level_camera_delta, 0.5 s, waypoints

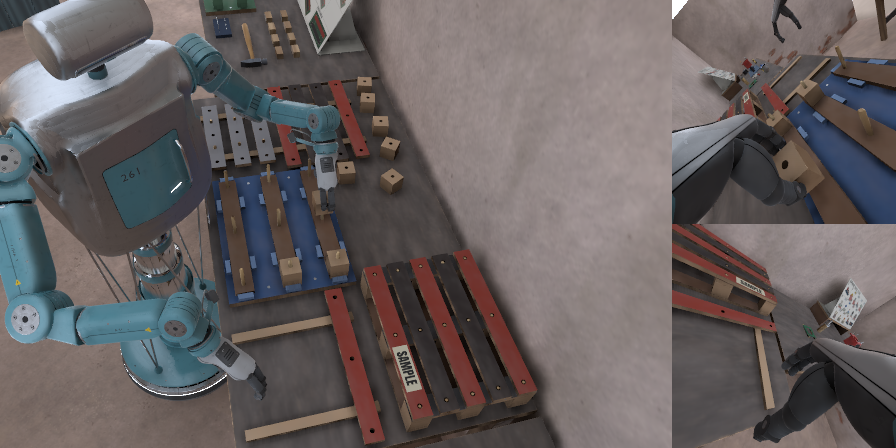R -145 1096 456, 0 100 0, 87 0 -49, 82, tips 15 -2 125, 21 95 126, 4 95 126. L 20 1127 990, 0 100 1, -22 -1 98, 45, tips 15 -15 125, 21 -75 125, 4 -75 125. Base. Camera 1245, 4 78 63, 100 -5 0

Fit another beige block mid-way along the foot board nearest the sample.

R500500500500500500501t500500500i500500500m500500500 L500550500499500499485t501482497i500512498m500508498 B500500500
